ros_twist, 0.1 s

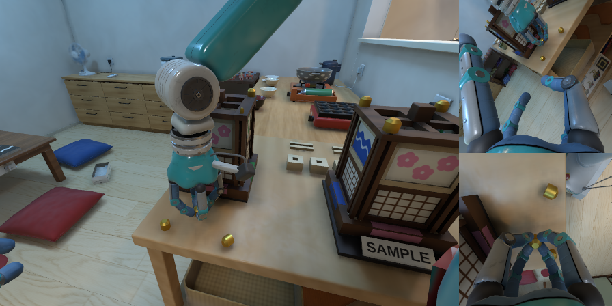R 391 -196 37, 0 0 -100, 34 94 0, 12, tips 0 -13 123, 13 0 123, 0 13 123, -13 0 123. L 403 37 105, 17 -91 -37, -98 -19 0, 28, tips 0 21 123, 95 0 110, 0 -21 123, -92 0 112. Base. Head -41 30. Camera 145 -59 313, 66 -57 -50, -65 -76 0

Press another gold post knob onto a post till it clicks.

right_twist: {linear: {x: 0.004, y: -0.006, z: 0.004}, angular: {x: 0.00, y: 0.00, z: 0.00}}
right_gripper: {position: 0.000}
right_thumb: {thumb_x: 0.000, thumb_y: 0.000, thumb_z: 0.000}
right_index: {index_x: 0.000, index_y: 0.000, index_z: 0.000}
right_middle: {middle_x: 0.000, middle_y: 0.000, middle_z: 0.000}
right_ring: {ring_x: 0.000, ring_y: 0.000, ring_z: 0.000}
left_twist: {linear: {x: 0.000, y: 0.000, z: 0.000}, angular: {x: 0.00, y: 0.00, z: 0.00}}
left_gripper: {position: 0.028}
left_thumb: {thumb_x: 0.000, thumb_y: 0.000, thumb_z: 0.000}
left_index: {index_x: 0.000, index_y: 0.000, index_z: 0.000}
left_middle: {middle_x: 0.000, middle_y: 0.000, middle_z: 0.000}
left_ring: {ring_x: 0.000, ring_y: 0.000, ring_z: 0.000}
cmd_vel: {linear: {x: 0.000, y: 0.000}, angular: {z: 0.00}}
head: {pan: 0.00, tilt: 0.00}
